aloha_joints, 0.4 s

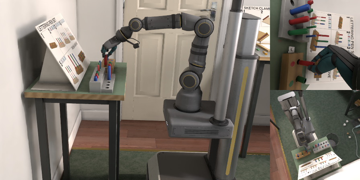R joints 19 -14 14 111 9 33 -55, 489 -29 86, 33 -46 -82, 83 56 2, 4, tips 13 26 105, 13 49 106, 6 37 54. Torso joints 266. Base. Camera 371 1404 472, -2 -93 -37, -100 1 4
[0.337, -0.241, 0.252, 1.938, 0.150, 0.573, -0.952, 0.05, 0.013, 0.026, 0.105, 0.013, 0.049, 0.106, 0.006, 0.037, 0.054, 0.266, 0.000, 0.000, 0.000]

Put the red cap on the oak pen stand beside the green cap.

[0.331, -0.252, 0.249, 1.973, 0.159, 0.523, -0.959, 0.00, 0.014, 0.036, 0.102, 0.014, 0.039, 0.103, 0.006, 0.038, 0.054, 0.266, 0.000, 0.000, 0.000]
